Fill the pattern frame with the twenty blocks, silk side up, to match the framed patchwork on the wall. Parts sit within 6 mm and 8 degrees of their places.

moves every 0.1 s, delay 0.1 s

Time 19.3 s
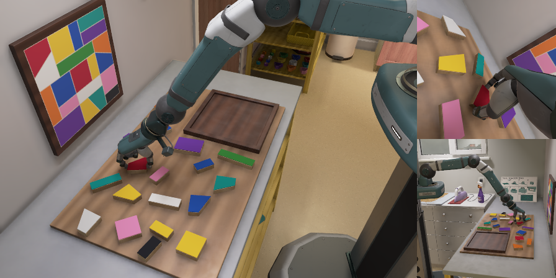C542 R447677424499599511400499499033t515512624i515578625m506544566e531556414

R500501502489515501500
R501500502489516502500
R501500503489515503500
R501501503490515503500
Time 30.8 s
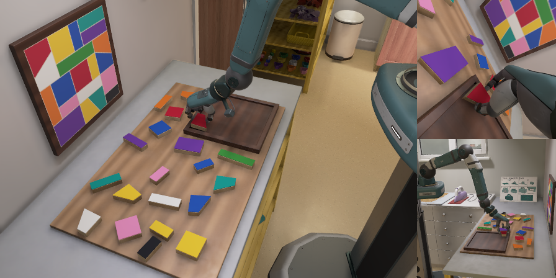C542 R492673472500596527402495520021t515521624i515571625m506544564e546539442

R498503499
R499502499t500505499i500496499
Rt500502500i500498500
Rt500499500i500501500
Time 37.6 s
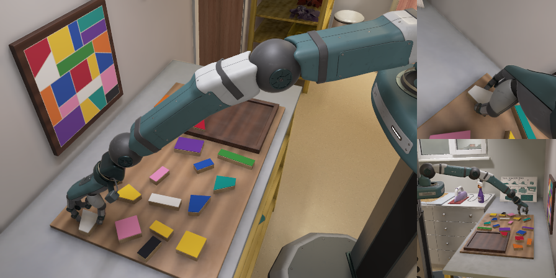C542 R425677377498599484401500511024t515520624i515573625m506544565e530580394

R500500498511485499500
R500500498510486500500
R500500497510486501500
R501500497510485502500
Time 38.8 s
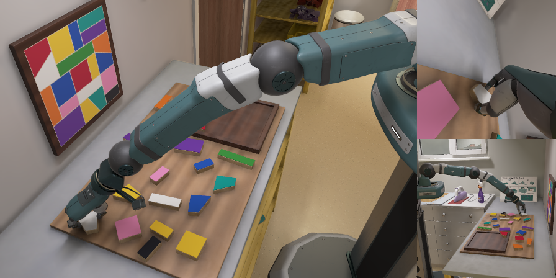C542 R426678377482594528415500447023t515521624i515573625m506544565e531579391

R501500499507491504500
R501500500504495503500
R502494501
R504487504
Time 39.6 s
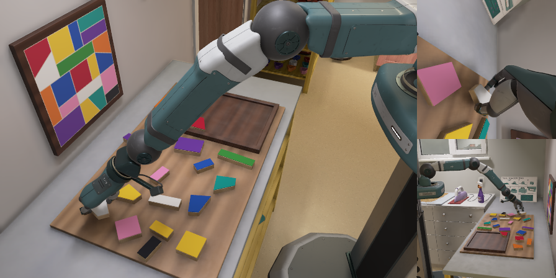C542 R434670385475590535419500442023t515521624i515573625m506544565e530562392

R543490549498510498500
R544494550498511498500
R544496551497512498500
R544497551498512498500
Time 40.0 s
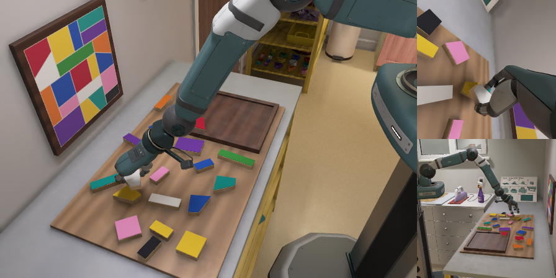C542 R452667405482592535411499455023t515521624i515573625m506544565e533544402

R544498552498512498500
R544499552498513499500
R544500552497514499500
R544501552497515499500
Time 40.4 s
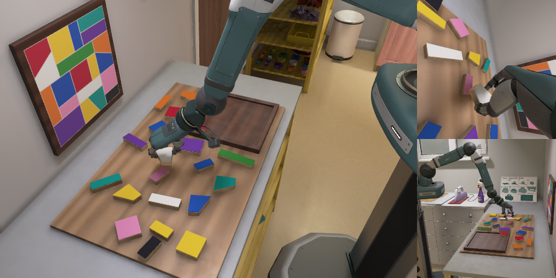C542 R472666427490593534404499473023t515521624i515573625m506544565e537535413

R544501552498515499500
R544502551498515499500
R543503551498515499500
R542504549498515499500
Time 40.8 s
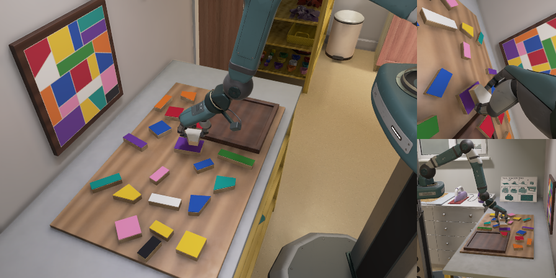C542 R490666448498595532400499495023t515521624i515573625m506544565e543531426

R537505543498514499500
R530505535499511500500
R521507524500507500500
R511507514500504500500
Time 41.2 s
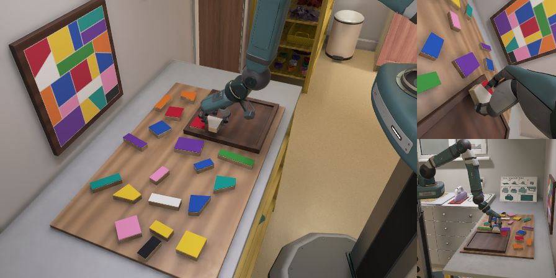C542 R505668464504596529401500514023t515521624i515573625m506544565e548531438

R505505507
hold
hold
hold
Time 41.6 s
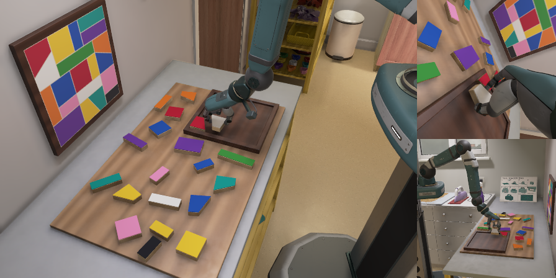C542 R507670467505596529401500516023t515521624i515573625m506544565e549533441

R500500500501499500500
R500500499502498500500
R500500498503497500500
R500502499503496500500
R501508499
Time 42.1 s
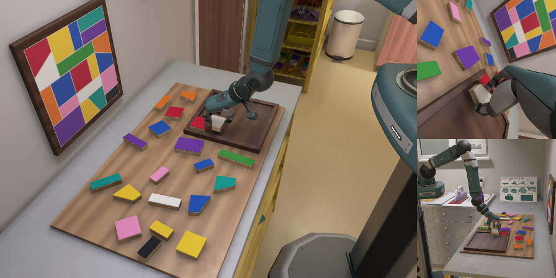C542 R507670466504595532401499513023t515521624i515573625m506544565e548533441

R500512499
R499510499
R499506498
R500503498
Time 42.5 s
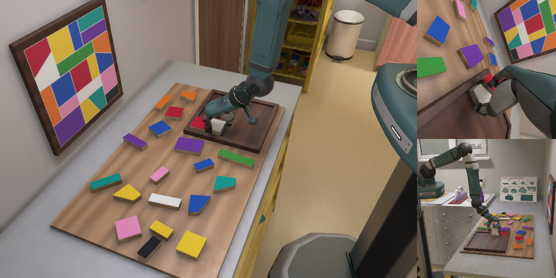C542 R507674466503594533401499511023t515521624i515573625m506544565e547537442

R500502499t501504499i501495499
Rt500501500i500498500
Rt500499500i500501500
Rt500497500i500504500
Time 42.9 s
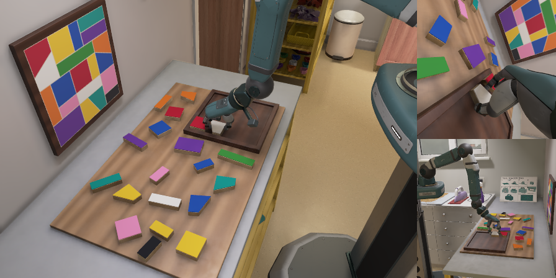C542 R507675466503594533401499511024t515520624i515574625m506544565e546538442

Rt500496500i500504500
hold
Ri500502500m500499504
Rm500500506
Rm500500506
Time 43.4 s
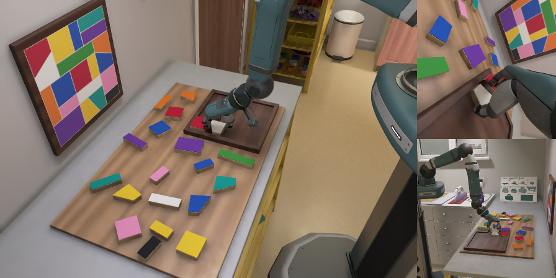C542 R507675466503594533401499511029t515516624i515577625m506544565e546537442

R500499500500501502500m500500505
R501497499500503505500m500500504
R501496498500505509500
R501496498500506511500
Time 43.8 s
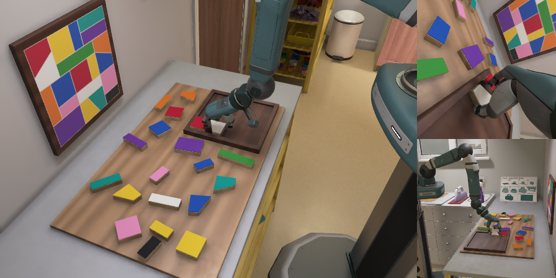C542 R507675465500594533401496513030t515516624i515578625m506544573e546538442

R501497499500505510500
R501498500500504509500
R496499502500503506500
R490500504
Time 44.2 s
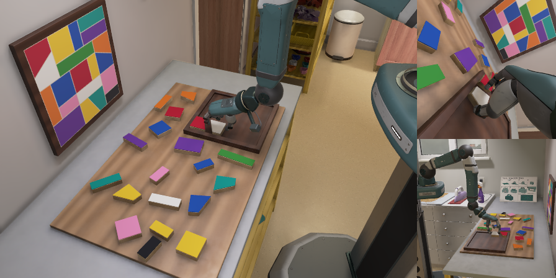C542 R507673465489594533404481521030t515516624i515578625m506544574e546540443

R488500505499500500500
R488500504
R491499503
R494500502
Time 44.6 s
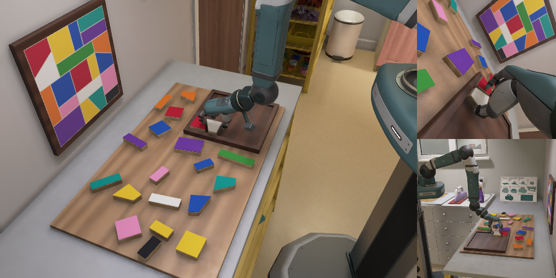C542 R502673467487594532405480522030t515516624i515578625m506544574e545541442

R497500501
hold
hold
hold
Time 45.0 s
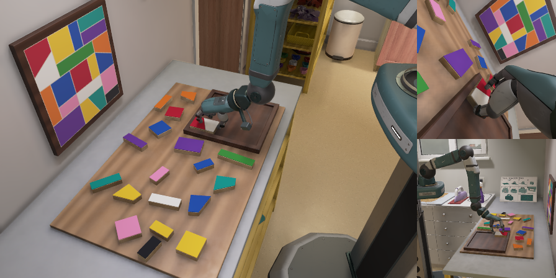C542 R500673467487594532405480522030t515516624i515578625m506544574e545541442

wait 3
R502498499
R503496499
R502490499
R501486496500499500500t500494500i500506500
R498487481500496499500t500488500i500511500
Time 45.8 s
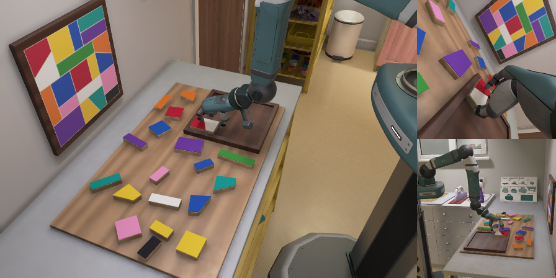C542 R501671467487594532405480522030t515516624i515578625m506544574e546539442

R496490464500491498500t500489500
R494494449501487497500
R493497439500485496500
R493498435500484496500i500501500
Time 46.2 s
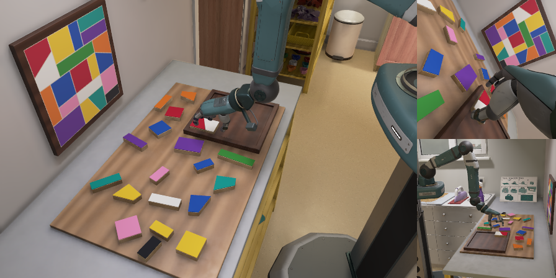C542 R500666453486594531402482510046t515505624i515588625m506544574e544533433

R492499434501483496500
R492501433501482497500
R492502432500483497500
R492503432501482496500
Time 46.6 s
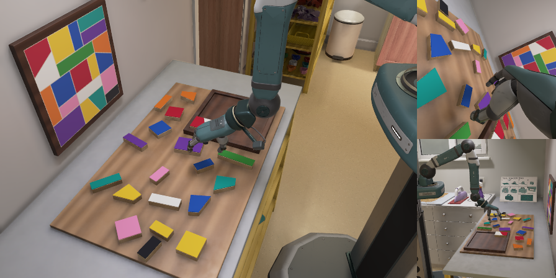C542 R497666425484594529402488485047t515504624i515589625m506544574e540531417

R492503432501482496500
R493504432501483497500
R493505432501483497500
R493507433502483497500
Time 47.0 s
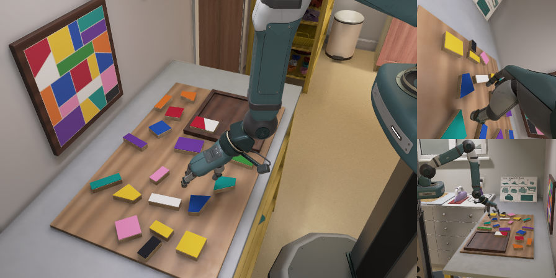C542 R494667397481595526409493459047t515504624i515589625m506544574e539531398

R493508435502484497500
R495508443501487498500
R496507453501490498500
R498506467501493499500
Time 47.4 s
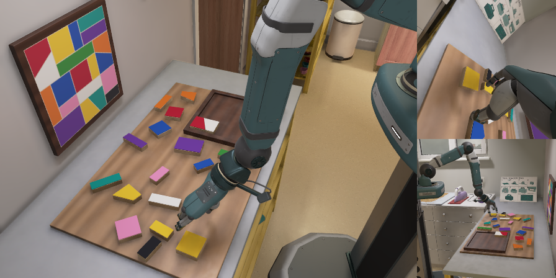C542 R491671370479595525421499439047t515504624i515589625m506544574e540534383

R499504480500496500500
R499503490500498500500
R500501496
hold
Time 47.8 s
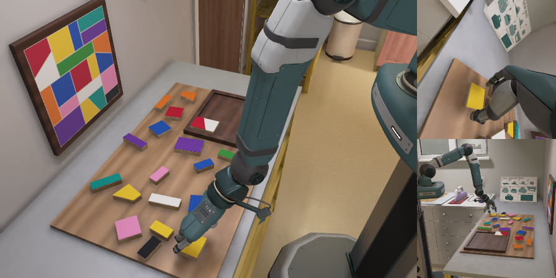C542 R490673361479595524426500433047t515504624i515589625m506544574e540536377

hold
R501504500
R501509501
R501510501
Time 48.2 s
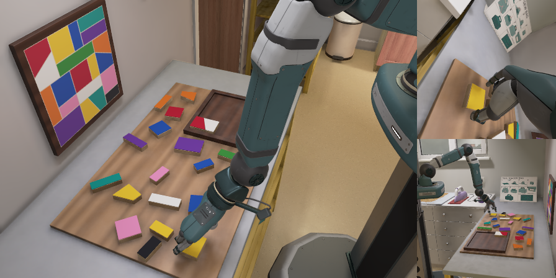C542 R490673360479595524426500433047t515504624i515589625m506544574e540537377

R500508500
R500505500
hold
hold
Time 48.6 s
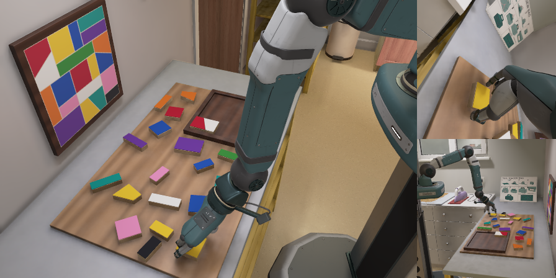C542 R490677360479595524426500433047t515504624i515589625m506544574e539540376

Rt500506500i500495500
hold
Ri500495500
Rt500505500i500495500
Rt500505500i500495500
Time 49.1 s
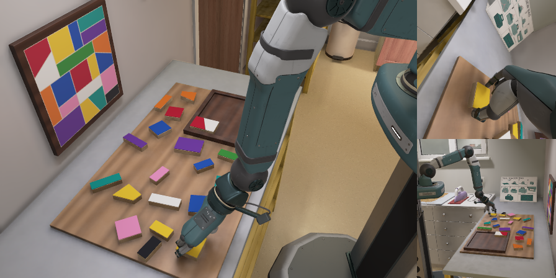C542 R490677361479595524426500433040t515509624i515585625m506544574e539540376

Ri500495500
Rt500503500i500497500
Rt500506500i500494500m500500497
hold
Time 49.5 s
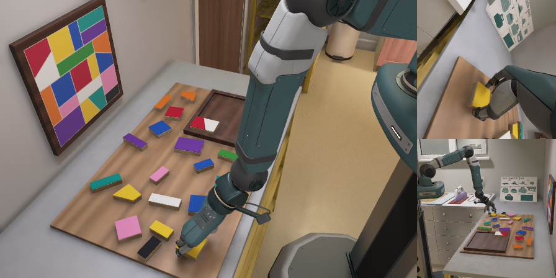C542 R491677361479595524426500433037t515511624i515582625m506544574e539540376

Rt501507500i501493500m500500497
Rm500500497
Rt501507499i501493499m500500497
Rm500500497
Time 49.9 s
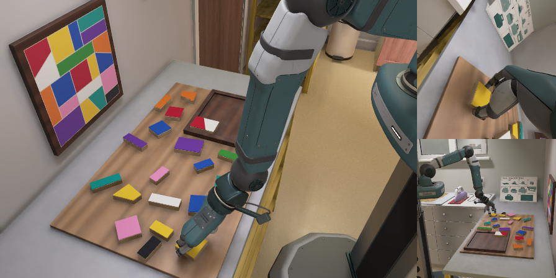C542 R491677361479595524426500433035t515513624i515581626m506544570e539540376

Rt500507499m500500497
R500500500499502499500
R500500500497505498500m500500497
R499500501495508496500
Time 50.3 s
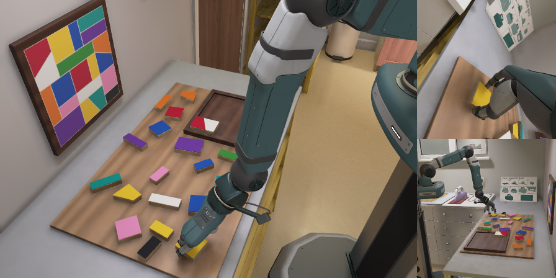C542 R491677360480595523425500434034t516513624i516580625m506544567e539540376

R498500501493511495500
R498499501492513494500
R498499502491514494500
R498500502490515495500
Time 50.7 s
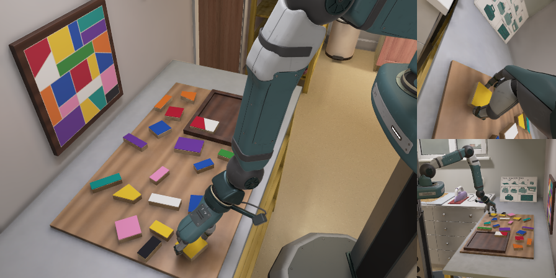C542 R490677360490598516416500446034t515513624i516580625m506544565e539539377

R499500502490515496500
R499500503490515496500
R499500503490515497500
R500500502491514497500
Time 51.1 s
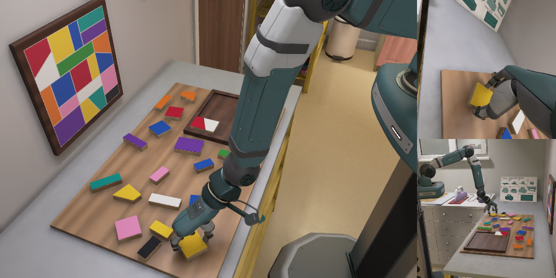C542 R490677361499600503406500467034t515513624i516580625m506544565e538539379

R500500502492512498500
R500500502494509499500
R500499501496506499500
R500493501498503500500
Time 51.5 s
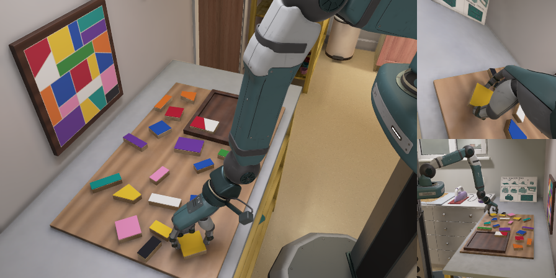C542 R490677361502600491401500485034t515513624i516580625m506544565e538540380

R500487502499502500500
R501482510500502500500
R502480522501503500500
R503483539502506500500
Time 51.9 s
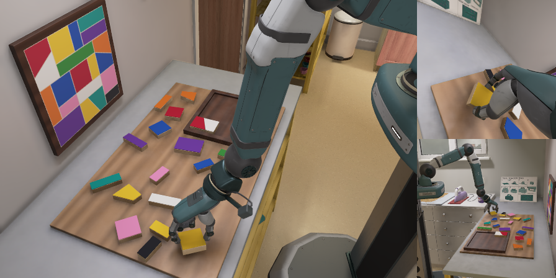C542 R490672363501599488401500489034t515513624i516580625m506544565e540535382

R504489553502509500500
R505494560502510500500
R505495562503510500500
R505496563503511500500
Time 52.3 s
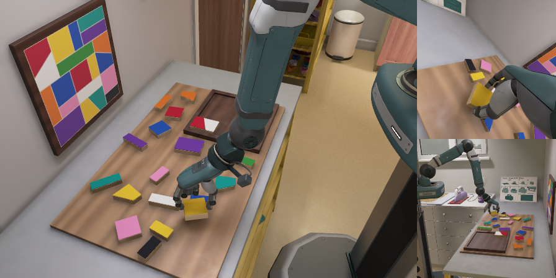C542 R492667383500600491400500501034t515513624i516580625m506544565e540529394

R505497563503511500500
R504497564503511500500
R504497564503511499500
R505498564502511499500
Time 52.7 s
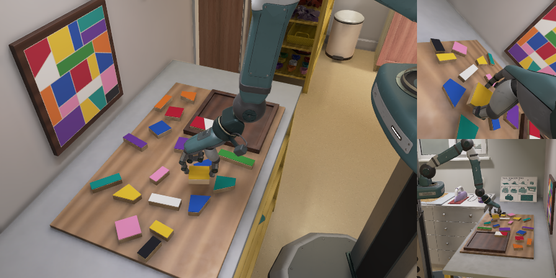C542 R493665410499600495402500517034t515513624i516580625m506544565e541527410

R505499564502511499500
R505500564503511500500
R506501564503511499500
R506502563502510499500
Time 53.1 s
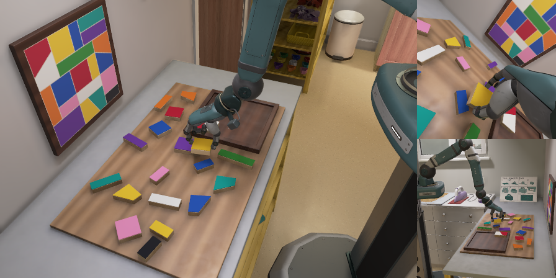C542 R495665437499600498406500534034t515513624i516580625m506544565e545527425

R506502563503510499500
R505503562503509499500
R505504559502508499500
R505505551502506499500
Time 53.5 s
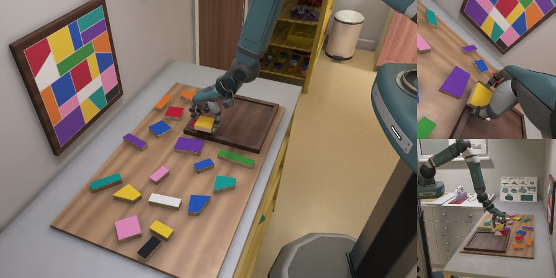C542 R497666464501600501412500547034t515513624i516580625m506544565e549530439

R505505541502505499500
R503504529
R502503518501502500500
R502501509
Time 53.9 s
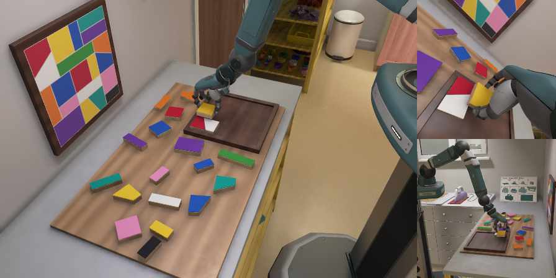C542 R498668481502600503416500554034t515513624i516580625m506544565e552534447

R501500503
hold
hold
R500501500501499499500
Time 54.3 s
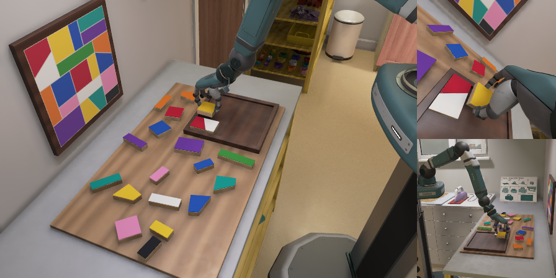C542 R498668484502600503416500555034t515513624i516580625m506544565e552535448

R500503499501498499500
R500505499502498500500
R501507499502499502500
R500509498
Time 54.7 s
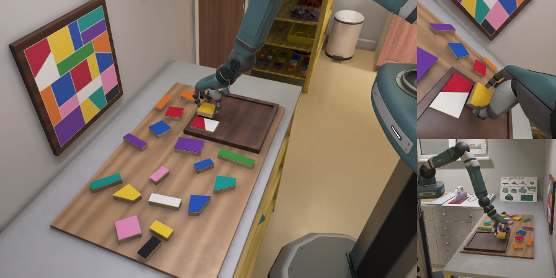C542 R498669484503600505415499553034t515513624i516580625m506544565e551536448

R498510498
R498508499500499500500
R499506499t501505500i500495500
Rt500502500i500498500
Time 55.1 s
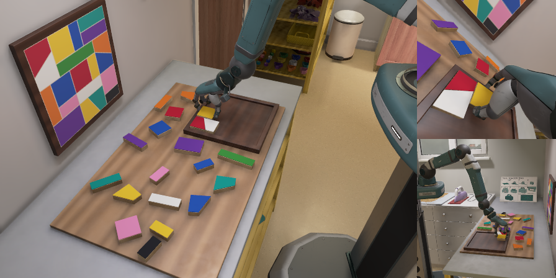C542 R498673483501600506415498552034t515513624i516580625m506544565e550539449

Rt500499500i500501500
R500500500t500497500i500503500
Rt500496500i500504500
Rt500496500
